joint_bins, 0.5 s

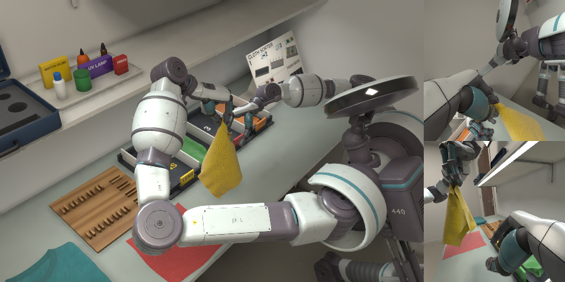R joints 108 54 -74 119 119 -35 3, 598 27 172, -37 62 -70, 61 72 32, 35, tips 22 30 153, 30 85 154, 6 85 154. L joints 135 60 -70 108 149 -89 -56, 533 185 376, -10 -20 -97, 45 86 -23, 0, tips 18 -53 153, 32 -63 154, 5 -65 157. Torso joints 309. Base. Camera -143 965 1131, 53 -57 -63, -72 -69 2

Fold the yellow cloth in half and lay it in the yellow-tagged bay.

147 133 99 140 90 160 214 76 128 128 128 128 128 128 128 128 128 132 134 122 130 123 141 137 0 128 128 128 128 128 128 128 128 128 129 128 128 128
